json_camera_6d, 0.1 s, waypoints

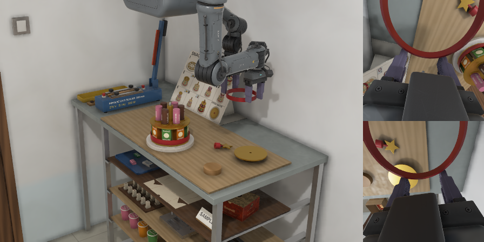R 310 -99 2111, -1 93 38, 77 -24 60, 60. L 215 -143 2215, -1 92 39, -77 24 -60, 60. Base. Camera 935, 1 -92 -38
{"right": {"position": [0.310, -0.099, 2.111], "rotation": [-0.643, -0.297, 0.706, 0.766, -0.236, 0.598], "gripper": 0.060}, "left": {"position": [0.215, -0.143, 2.215], "rotation": [0.644, 0.304, -0.703, -0.765, 0.242, -0.596], "gripper": 0.060}, "base": [0.000, 0.000, 0.000]}

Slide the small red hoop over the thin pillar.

{"right": {"position": [0.309, -0.101, 2.112], "rotation": [-0.636, -0.294, 0.713, 0.771, -0.237, 0.591], "gripper": 0.060}, "left": {"position": [0.217, -0.143, 2.213], "rotation": [0.643, 0.296, -0.707, -0.766, 0.241, -0.596], "gripper": 0.060}, "base": [-0.013, 0.011, 0.001]}
